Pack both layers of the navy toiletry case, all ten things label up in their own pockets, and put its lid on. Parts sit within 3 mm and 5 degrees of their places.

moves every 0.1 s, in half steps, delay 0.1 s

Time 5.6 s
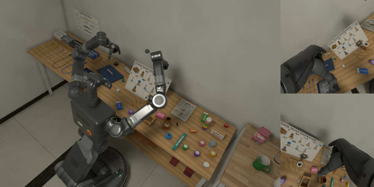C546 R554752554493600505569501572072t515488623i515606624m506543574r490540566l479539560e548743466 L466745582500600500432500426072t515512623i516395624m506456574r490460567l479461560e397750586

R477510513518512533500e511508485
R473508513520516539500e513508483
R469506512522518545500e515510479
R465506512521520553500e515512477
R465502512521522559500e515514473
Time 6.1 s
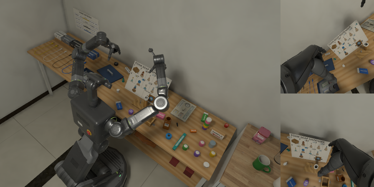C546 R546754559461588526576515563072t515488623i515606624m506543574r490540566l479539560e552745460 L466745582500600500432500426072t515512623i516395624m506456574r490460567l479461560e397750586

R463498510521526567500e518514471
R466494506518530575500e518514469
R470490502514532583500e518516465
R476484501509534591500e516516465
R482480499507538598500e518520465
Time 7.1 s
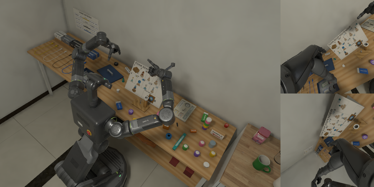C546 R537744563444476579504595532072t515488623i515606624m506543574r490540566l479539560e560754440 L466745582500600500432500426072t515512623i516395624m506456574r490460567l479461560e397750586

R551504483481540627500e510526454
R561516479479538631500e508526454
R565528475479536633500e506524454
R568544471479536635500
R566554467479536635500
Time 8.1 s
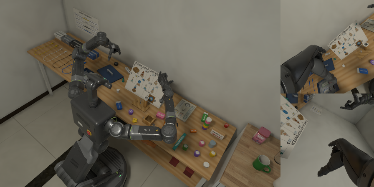C546 R572767550551522583425464556072t515488623i515606624m506543574r490540566l479539560e562766420 L467745582500600500432500426072t515512623i516395624m506456574r490460567l479461560e397750586

R525588449490538612500e494518466
R515590449491538606500
R509582450491538598500
R502580452491536592500
R496572454492536582500e491512472
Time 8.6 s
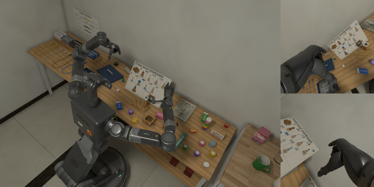C546 R577795535522575563514434574072t515488623i515606624m506543574r490540566l479539560e560772408 L467745582500600500432500426072t515512623i516395624m506456574r490460567l479461560e397750586

R492568458492534574500e493510480
R488558461493530562500e493506482
R488550465493528554500
R488544469494524546500
R489536473494520538500
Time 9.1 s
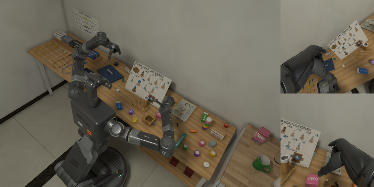C546 R574812525490582556567463565072t515488623i515606624m506543574r490540566l479539560e558775403 L467745581500600500432500426072t515512623i516395624m506456574r490460567l479461560e397750586

R489524479495516528500
R491516486495512520500
R494508492497506512500
hold
hold
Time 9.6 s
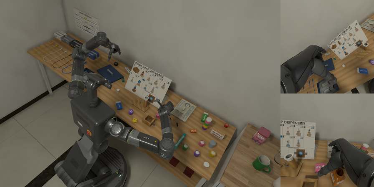C546 R572817521480581555579480558072t515488623i515606624m506543574r490540566l479539560e558776401 L467745582500600500432500426072t515512623i516395624m506456574r490460567l479461560e397750586

hold
hold
hold
R498496500
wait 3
R507502484494514498500t500505501i500495501 L504514492498500498500t500495501i499510501e490502499
R520506465486528497500t500511502i500490502 L515534481496500496500t500489501i499516501e482502499
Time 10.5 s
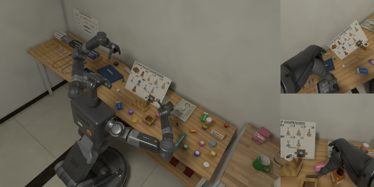C546 R572817520480581555579480558071t515488623i515605624m506543574r490540566l479539560e558776401 L467745581500600500432500426071t515512623i516395624m506456574r490460567l479461560e397750586

R537510442478546495500t500512501i500488501 L528560467494500494500t500488501i500515501e474506501
R550514426472560497500t500512500i500487500 L538582454493500490500t500487500i500506500e472504499
R558522417470568498500t500510500i500489500e502488508 L545600448489500487500t500495500i500502500e484516505
R560528415468570502500t500511500i500488500e507482518 L549608444489500487500t500489501i501514500m500500499r500499498l500500498
R564532415466572506500t500512500i500488500 L551614445489500487500t500497500i500503500m500501500r500499499l500500499
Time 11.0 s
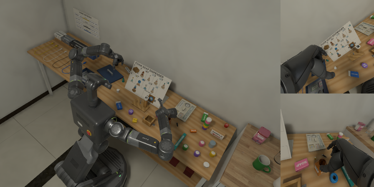C546 R585822502505592540598487518043t515506625i515586625m506543574r490540566l479539560e557776400 L476765571507600494432500426046t515496624i515413625m506456574r490460567l479461560e392751586

R564540417465572510500t500510500i500495500 L551616449489500489500t500491500i500507500m500501500
R566550415469572514500t500502500i500496500 L549614450489500489500t500500499i500495500m500500501r500500501
R566562415471572519500t500502500 L547614448489500489500t500501500
R562578421475566521500t500499500i500499500e518500549 L545614450491500488500i500496500
R552592433481556519500t500510498i500490498m500500499r500501499l500500499e518506549 L542614454491500489500
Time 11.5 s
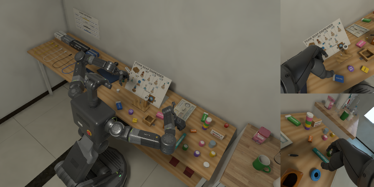C546 R604838478506600506588498453029t515516625i515576626m506543574r490540566l479539560e561774411 L491798556518597484433500426040t515491625i515415626m506457575r490460566l478461559e402765591

R534598454487538513500t500502500i500499500m500501500r500501500l501500500 L538616456491500489500
R519594473494522508500m500500501 L534616458491500489500
R507570488m500500501 L532618462492500492500
R498544496t500499500e504530508 L528620465494500492500
R496520500 L522620471494500494500
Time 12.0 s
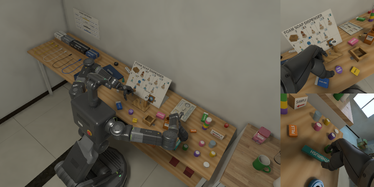C546 R609859471500600500578500437026t515518625i515575625m506544575r490541566l479539560e564780418 L502830545525594476432500426040t515491625i515415626m506456575r490460566l478461559e414785592

L517618479496500494500e520582491
L511612487e512574491
L504594494e505562490
L500568498e500544492
L498544500e498528494
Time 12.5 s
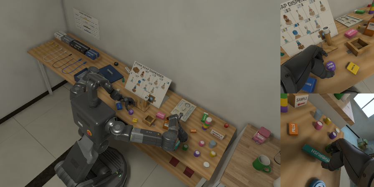C546 R609860470500600500578500437026t515518624i515575625m506544575r490541566l479539560e564781418 L505855541527593475432500426040t515491625i515415626m506456575r490460566l478461559e418800590

L498520502e498512498
L498506502e498504500
hold
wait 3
L496496500
L496494500
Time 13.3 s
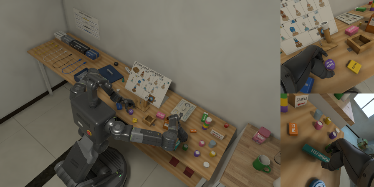C546 R609860470500600500578500437026t515518624i515575625m506544575r490541566l479539560e564781418 L505859541527593475432500426040t515491625i515415626m506456575r490460566l478461559e417804589

hold
hold
hold
L496512502498500500500t500499500i500501500
L496524502t500494500i500506500m500500498r500500499
L496530502t500498500i500502500m500500499r501500500
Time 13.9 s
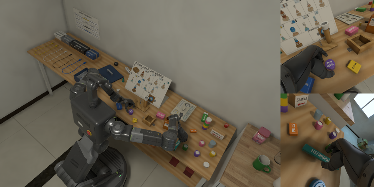C546 R609860470500600500578500437026t515518624i515575625m506544575r490541566l479539560e564781418 L504859541527593475432500426040t515491625i515415626m506456575r490460566l478461559e417804589

L498524500t500496500i500505500r501500500
L498514500t500497500i500505500m500500501r500500501
Lr499500500
Lt500496500i500505500
Lt500496500i500505500
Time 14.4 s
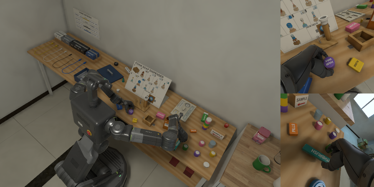C546 R609860470500600500578500437026t515518624i515575625m506544575r490541566l479539560e564781418 L504865542527593474432499426030t515485625i515423626m506456574r490460566l478461559e416807588

Lt500496500i500505500
Lt500500499i500501500
Lt500493499i500507499m500500499r500500499
Lt501486498i501513497m500500497r500500497l501499498
R498498502t500503500i500498500 Lt501482497i502517496
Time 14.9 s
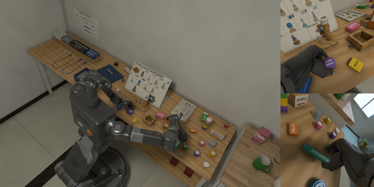C546 R609860470500600500578500437026t515518624i515575625m506544575r490541566l479539560e564781418 L504865542527593474432499426025t515482624i515427626m506457574r490460565l478461559e416807588

R498508504500502500500t500505499i500496499m500500499 Lm500500497r500500497l501499497
R498520506t500502500i500498500m500500499 Lt501482497i502518496m500500497r500500497
R498526504t500504500i500496500m500501500 Lm500500497l500500498
R498522502m500500501 Lm500500497r500500497l500500498
R496512500t500504500i500496500
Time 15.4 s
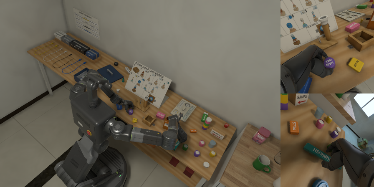C546 R609864471500600500577500437021t515522624i516572625m506544574r490541566l479539560e564782420 L504865542527593474432499426024t515482624i515428625m506456569r490460561l479460555e416807588

R496502500500500498500t500504500i500496500 Lm500500497r500499497l500499498
R498498500t500504500i500496500
Rt500504500i500495500 Lt501482496m500500497r500499498l500499498
Rt500501500i500495500
Rt500503499i500496499m500500499
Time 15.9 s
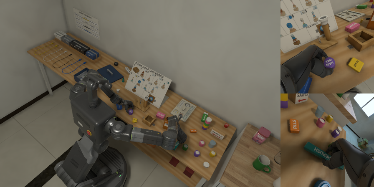C546 R609866471500600500577500437012t515527625i516566626m506543575r490541566l479539560e564783421 L504865541527593474432499426024t515481624i515428625m506456564r490459558l478459552e416807588

Rt501510497i501491497m500500497r500500497l500500498 Lm500499499r500499499l500499499
Rt501517495i502486495l500500497
R496494500t501517495i502485495m500500497r500500497 L496496500
R498476500t501517495i502484495m500500497r500500497l501500497 L496480500r500499499
R498454502m500500497r500500497 L492462504e495474510
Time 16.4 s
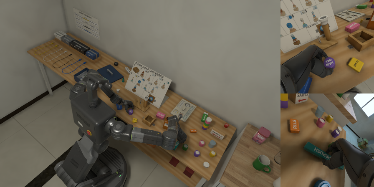C546 R609866471500600500577500437010t515529624i516564625m506544571r490540563l479539557e564783421 L504864541527593474432499426024t515481624i515428625m506455563r490458556l478458551e416807588

R498424506500496500500m500500497r500500497l501501498 L473446521500504498500e467456516
R499400514500488500500m500500497r500500497l500500498 L448442539500508500500e425446522
R500392538500470500500 L425446556500512500500e387444516
R501400560498452500500m500500497r500501497l500500498 L413454566500514500500e359444507
R506426578498436500500 L404464575500516500500e346448488
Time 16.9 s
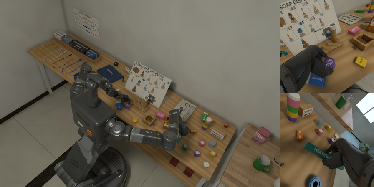C546 R610842479500600500588500453010t515529624i515564625m507544566r491540558l479539553e563776417 L490850552526593472427500432024t515481624i515428625m506455563r490457556l478458551e394794592

R507456589500428500500m500500497l500501499 L400470577500516500500e341454470
R505480590502424500500m500501498r499501499l500501499e503490518 L400472577500516500500e346464452
R501490590502424500500e503492520 L398474579500516500500e353468438
R493494588502424500500 L396476581500518500500
R488496583500424500500r500501499l500501499 L394480581500518500500
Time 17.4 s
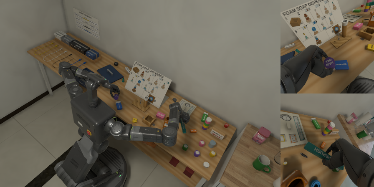C546 R611836499500600499599500511011t515529624i515564625m507545563r490542557l479540551e564773421 L467844570522593469419500442024t515481624i515428625m506455563r490457556l478458551e362786583

R478496581502422500500 L392480583500518500500
R468498578502424500500 L392482583500518500500
R460498574502424500500e505500524 L392484583500520500500
R452500572502424500500e503498528 L394486581500520500500
R444498569502424500500 L392486581500520500500
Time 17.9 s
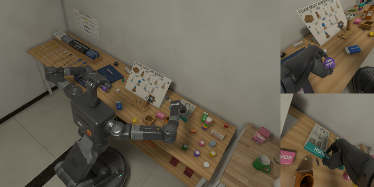C546 R602835522500600499565500576011t515529624i515564625m507545563r490543556l478541551e565773429 L436840594517592466410500456024t515481624i515428625m506455563r490457556l478458551e338786563

R436502567502422500500 L392484583500520500500
R435512563500424500500 L396488581500520500500
R437524561500426500500 L398490581502518500500
R447544551500438502500 L400496579502518502500
R464560534502456502500 L404500575500516502500
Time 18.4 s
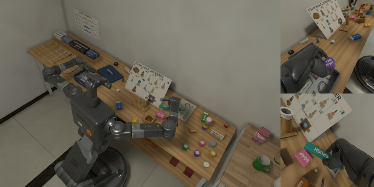C546 R587839537501600500511500599011t515529624i515564625m507545563r490543556l478541551e565778438 L410837613513592464405501469024t515481624i515428625m506455563r490457556l478458551e337786562

R481558517502476500500 L417506564500514502500
R494542504e499518512 L433512549502512502500
R500520496 L461520526502508502500
L481522511
L494514502
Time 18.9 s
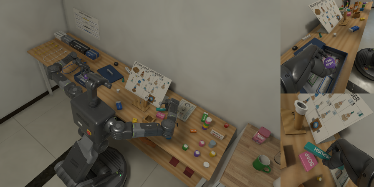C546 R583850541500600500496500600011t515529624i515564625m507545563r490543556l478541551e565786444 L393841627509593463402501479024t515481624i515428625m506455563r490457556l478458551e344785570

hold
hold
hold
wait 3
R502498496 L504496494
hold
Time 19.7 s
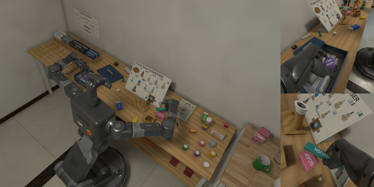C546 R583850541500600500496500600011t515529624i515564625m507545563r490543556l478541551e565786444 L393842627508593463402500479024t515481624i515428625m506455563r490457556l478458551e344785570

hold
hold
L506512496500502500500
L512528495
L510546495500502500500
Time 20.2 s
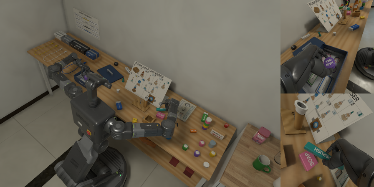C546 R584850540500600500496500600011t515529624i515564625m507545563r490543556l478541551e565786444 L394845626508593463402500480024t515481624i515428625m506455563r490457556l478458551e345785570

L504554494
L500558496
R500498496 L500552498
L500542498
L500528498
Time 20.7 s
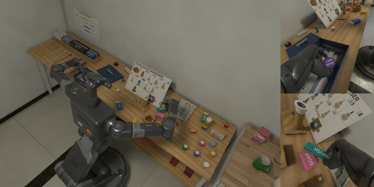C546 R584850540500600500496500600011t515529624i515564625m507545563r490543556l478541551e565786443 L395859626508592463402500480024t515481624i515428625m506455563r490457556l478458551e348787574

L500520498
L498518496t501486498i502514497
L500514496t501495499i501504499
L502504498t501500500i500499500
Lt500501500i500498500
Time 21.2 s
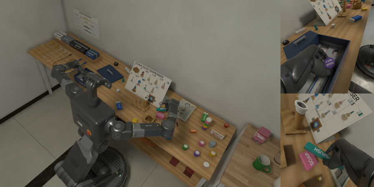C546 R584850540500600500496500600011t515529624i515564625m507545563r490543556l478541551e565786443 L395864626508593463402500480026t515483624i515428625m506455563r490457556l478458551e350788575

L500496498t500501500i500498500
L500494498t500501500i500497500
L500490498t500504500i500494500m500500502r500501502l500501501
Lt500503500i500495500m500501506r500503503l501502504
Lt500501500m500502507r500502506l500501503
Lt500499500m500501507r500501504l501502505
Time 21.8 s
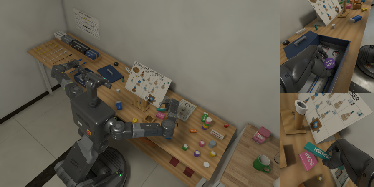C546 R584850540500600500496500600011t515529624i515564625m507545563r490543556l478541551e565786443 L395863626508593463402500480033t515487624i515421625m506456567r490460558l478459553e349788574

Lm500500505r500500503l500500503
Lr500500502l500500503
Lr500500502l500500502
L500486496m500500501r500500502
L500468496r500500502
L500442498r500500502l501500501
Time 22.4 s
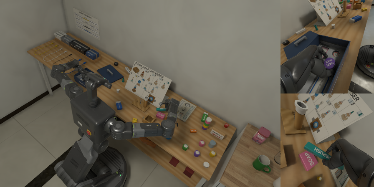C546 R584850540500600500496500600011t515529624i515564625m507545563r490543556l478541551e565786443 L395862626508593463402500480032t515486624i515420625m506457574r490460564l478460558e349788574

L500418498
Rt500516496 L504414492500502500500l500501501
L513426483502506500500
L532446462506512502500
L555464435510522503500
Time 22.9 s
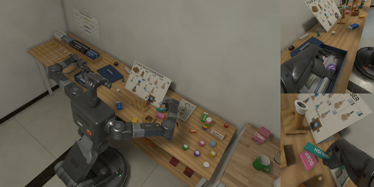C546 R584850540500600500496500600011t514529624i515564625m507545563r490543556l478541551e565786443 L397843624507593464401500483032t515486624i515420625m506457574r490460566l478461560e343785569

L575480412514528501500
L583494400516532501500
L585504396516534499500t500503500i500497500
L586510394516536497500
L588512394516536497500
